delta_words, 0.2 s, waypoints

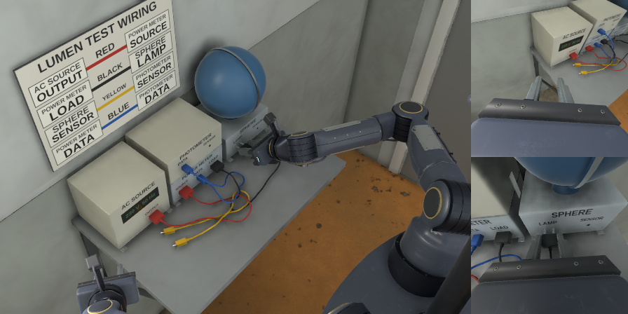R 33 1094 1039, -61 57 55, 67 0 74, 31. L -264 978 566, -19 57 80, 97 0 24, 31. Base. Camera 1138, 0 74 68, 100 0 0

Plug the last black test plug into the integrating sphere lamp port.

R left 7 away 5 tipaway 0 close 31 B500500500
